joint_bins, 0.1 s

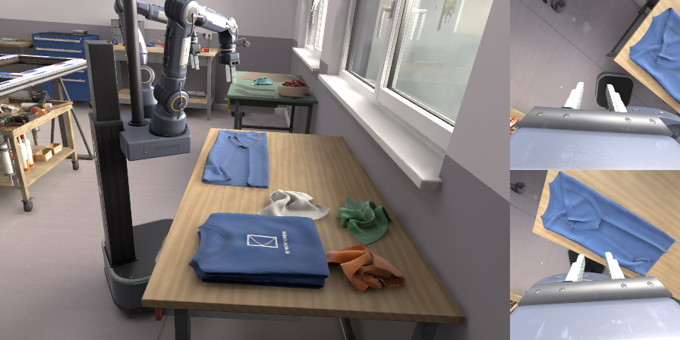R joints -13 1 16 109 -23 73 35, 354 -143 1135, 14 0 -99, 0 -100 0, 39. L joints -15 -6 -14 108 -23 71 6, 362 298 1124, 14 0 -99, 1 -100 0, 43. Torso joints 541. Base. Camera -387 -1566 1421, 49 77 -41, 86 -51 7

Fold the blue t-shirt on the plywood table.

128 128 128 128 128 128 128 89 128 128 128 128 128 128 128 98 128 128 131 133
